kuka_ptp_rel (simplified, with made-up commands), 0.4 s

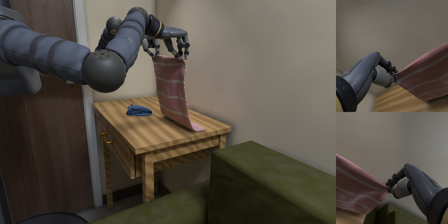R joints 68 45 -50 112 32 -75 49, 641 -187 1114, 48 3 -87, 87 7 48, 0, tips 12 33 124, 25 45 124, 6 50 126, -10 43 56, -22 42 51. L joints 71 16 -56 106 11 -98 59, 625 37 1113, 48 4 -87, -87 -6 -49, 0, tips 15 -31 124, 24 -47 125, 6 -46 125, -10 -43 56, -22 -42 51. Torso joints 671. Base. Camera 218 -963 1144, 41 87 -28, 91 -42 0

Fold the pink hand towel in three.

R: PTP_REL {A1 -7.24, A2 6.36, A3 -1.36, A4 11.14, A5 -0.29, A6 -2.78, A7 6.27}
L: PTP_REL {A1 -7.56, A2 0.79, A3 -2.44, A4 9.67, A5 -1.35, A6 -7.35, A7 4.40}
L: GRIP(0.0)
SET_torso({t1 1.0})
